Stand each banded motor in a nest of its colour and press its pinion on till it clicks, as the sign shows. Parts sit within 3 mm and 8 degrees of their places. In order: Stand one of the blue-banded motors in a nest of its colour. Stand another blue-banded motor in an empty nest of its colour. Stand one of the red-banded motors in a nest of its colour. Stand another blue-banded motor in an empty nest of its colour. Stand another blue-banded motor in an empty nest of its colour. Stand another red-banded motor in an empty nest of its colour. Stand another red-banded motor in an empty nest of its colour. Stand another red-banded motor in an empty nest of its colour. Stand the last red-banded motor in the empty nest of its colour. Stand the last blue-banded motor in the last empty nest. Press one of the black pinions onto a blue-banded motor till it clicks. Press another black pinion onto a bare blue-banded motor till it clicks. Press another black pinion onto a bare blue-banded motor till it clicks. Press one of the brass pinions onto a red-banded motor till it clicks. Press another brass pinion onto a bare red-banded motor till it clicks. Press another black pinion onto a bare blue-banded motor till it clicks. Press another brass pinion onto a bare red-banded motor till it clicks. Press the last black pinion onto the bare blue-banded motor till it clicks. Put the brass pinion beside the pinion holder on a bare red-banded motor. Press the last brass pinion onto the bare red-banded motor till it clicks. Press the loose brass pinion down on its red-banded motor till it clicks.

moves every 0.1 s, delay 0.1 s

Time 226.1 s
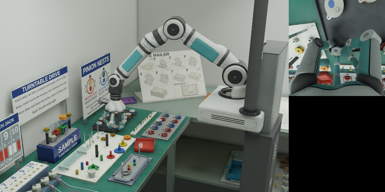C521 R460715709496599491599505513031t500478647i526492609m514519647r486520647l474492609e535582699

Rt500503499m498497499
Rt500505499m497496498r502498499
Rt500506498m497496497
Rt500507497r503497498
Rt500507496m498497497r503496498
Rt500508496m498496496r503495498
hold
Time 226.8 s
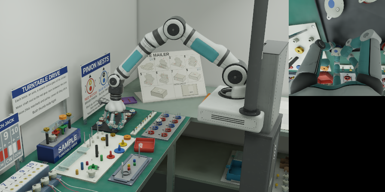C521 R460715709496599491599505513029t500480647i526492609m514519646r487519647l474492609e535582699

hold
R501492501
R501485501
R503475501500497500500
R507469501500493500500
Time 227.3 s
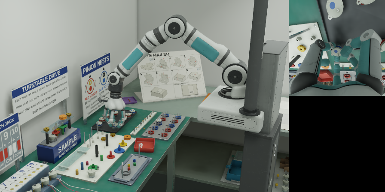C521 R460709710496599491599505515029t500480647i526492609m514519645r487519647l474492609e537579698

R517472502500484500500
R528481504500475500500
R534490505500468500500
R536495505500465500500
R537498505500463499500
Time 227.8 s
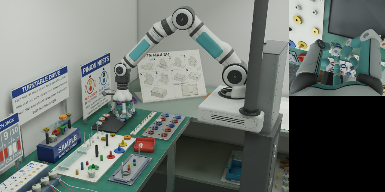C521 R474700712500600490582505557029t500480647i526492609m514519645r487519647l474492609e546569698

R537499505500462499500
R537500505500463499500
R537499505500463500500
R537499505500463500500
R537499505500462500500
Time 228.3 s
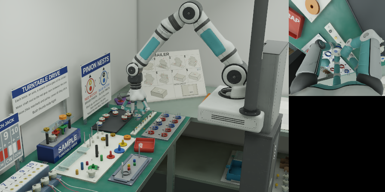C521 R493701714507600493526505596029t500480647i526492609m514519645r487519647l474492609e554562699

R537499505500462499500
R536499505500463499500
R537499504500463499500
R537500505500463500500
R537499505500463500500
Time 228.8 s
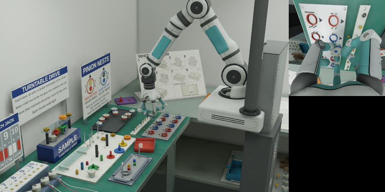C521 R513701717510600499459505591029t500480647i526492609m514519645r487519647l474492609e563556698

R537499505500463500500
R537499504500463500500
R536500504501465500500
R532504504501470499500
R526508504500477499500
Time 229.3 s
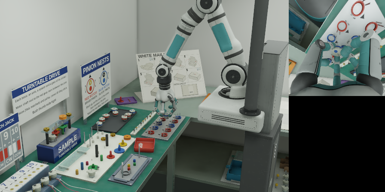C521 R531701720508599506412504548029t500480647i526492609m514519645r487519647l474492609e573551696

R515510502500488500500
R506509501500496500500
R501505500
hold
hold
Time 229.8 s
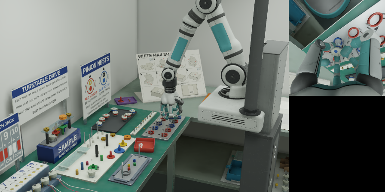C521 R535705721508599507407505538029t500480647i526492609m514519645r487519647l474492609e572552698

hold
hold
R502505500
R502511500500501500500
R502515500
R501515501
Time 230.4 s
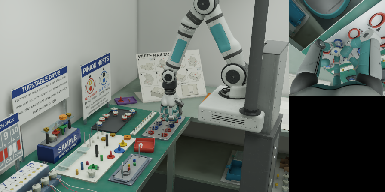C521 R535709720508599507408505539029t500480647i526492609m514519645r487519647l474492609e568554699

R501512501
R501508500
R501503500
hold
hold
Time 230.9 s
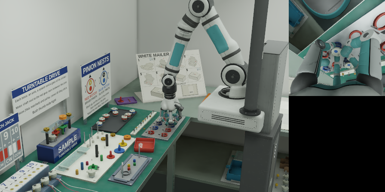C521 R535713721508599507408505539029t500480647i526492609m514519645r487519647l474492609e564556701

Rt500490500m503504500r497504500
Rt500488498m505507500r495507500
Rt500490497m504506499r496506499
Rt500494500m502503500r497504500
Rt500500502m500500501r499500500
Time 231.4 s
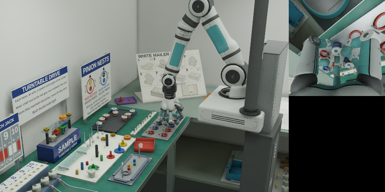C521 R535713721508599507408505539045t500469644i526492609m518525645r483525646l474492609e564556701

Rt500502502m499498502r501499500
Rt500503501r501498500
hold
hold
R501493500
R500485501
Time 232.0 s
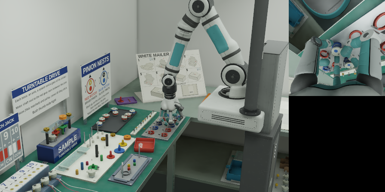C521 R535713721508599507408505539042t500471647i526492609m517523647r483523647l474492609e565556701

R493477502500498501500
R483473503500496501500
R466480506500494501500
R452491508500492502500
R445498510500491502500
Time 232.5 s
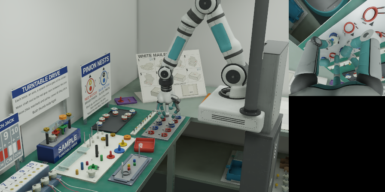C521 R524703722506600507405503532041t500471647i526492609m517523647r483523647l474492609e568554698

R444499510500491503500
R444499510500491503500
R445499510500491503500
R445499510500491503500
R445499510500491503500
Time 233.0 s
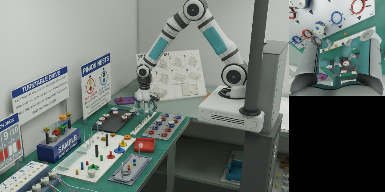C521 R494703727501600508401500516041t500471647i526492609m517523647r483523647l474492609e554563701

R445499510500491503500
R444499510500491503500
R444499509499491503500
R445499509499491504500
R447499510499491504500
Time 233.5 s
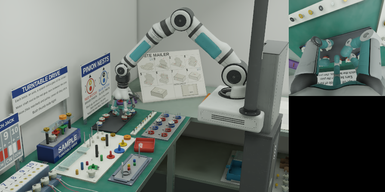C521 R463703731496600506400496499041t500471647i526492609m517523647r483523647l474492609e540577704

R451499509500491503500
R461504508500492503500
R472509505500493503500
R486511504
R496509502500498501500
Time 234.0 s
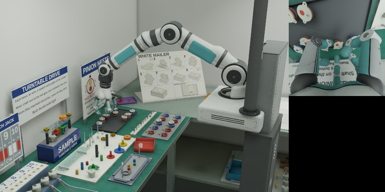C521 R441705735491599504401492485041t500471647i526492609m517523647r483523647l474492609e531592706

R501504501
hold
hold
hold
hold
R501507500499503500500
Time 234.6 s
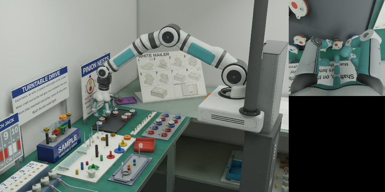C521 R441707735490599504402491484041t500471647i526492609m517523647r483523647l474492609e530592706

R501515499499505500500
R501517500
R501513500
hold
R501501500500500501500
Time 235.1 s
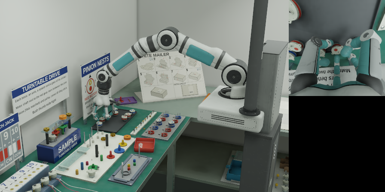C521 R441715735491600504401491488041t500471647i526492609m517523647r483523647l474492609e528597707

hold
hold
Rt500508500m496495500r504495500
hold
Rt500507500m497496500r503496500
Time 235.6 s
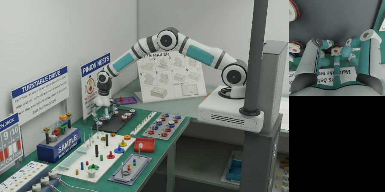C521 R440715735490599504401491488033t500477647i526492609m514520647r486520647l474492609e529596707

hold
Rt500503500m499498499r501498499
Rt500504499m498497499r502496499
Rt500505498m497496498r503495499
Rt500506497m497495498r503494498
Rm497495497r503494497
Rt500506496m497494497r504493496
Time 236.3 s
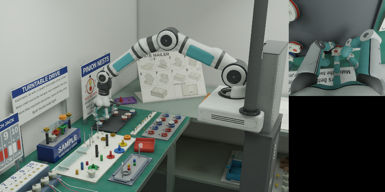C521 R440715735490599504401491488029t500479647i526492609m513518647r486518647l474492609e529596707

hold
hold
R501492500
R502484500
R504473499500501500500
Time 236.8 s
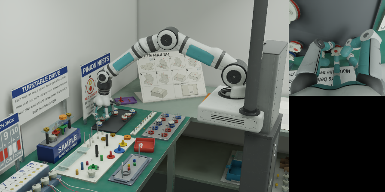C521 R440712734490599504401491488028t500479646i526492609m514517646r487518647l474492609e529594706

R508467497500503500500
R521471489500506500500
R535482481500510500500
R545491476500512500500
R549496474500512500500
